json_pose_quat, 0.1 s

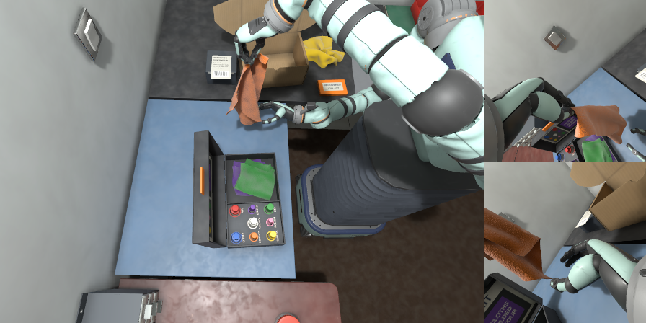R 518 -103 111, 85 52 5, 52 -83 -17, 35, tips 13 16 104, 18 63 105, 4 63 105. L 572 -80 398, 0 0 -100, -100 -8 0, 0, tips 12 -34 104, 19 -41 105, 4 -34 103. Base. Camera 601 379 870, -2 -39 -92, -100 1 2
{"right": {"position": [0.518, -0.103, 0.111], "rotation": [0.257, -0.677, -0.129, -0.677], "gripper": 0.035, "thumb": [0.013, 0.016, 0.104], "index": [0.018, 0.063, 0.105], "middle": [0.004, 0.063, 0.105]}, "left": {"position": [0.572, -0.080, 0.398], "rotation": [0.000, 0.734, -0.679, -0.002], "gripper": 0.000, "thumb": [0.012, -0.034, 0.104], "index": [0.019, -0.041, 0.105], "middle": [0.004, -0.034, 0.103]}, "base": [0.000, 0.000, 0.000]}

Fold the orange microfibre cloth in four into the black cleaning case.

{"right": {"position": [0.523, -0.100, 0.112], "gripper": 0.034}, "left": {"thumb": [0.015, -0.056, 0.093], "index": [0.016, -0.024, 0.097], "middle": [0.004, -0.030, 0.101]}}
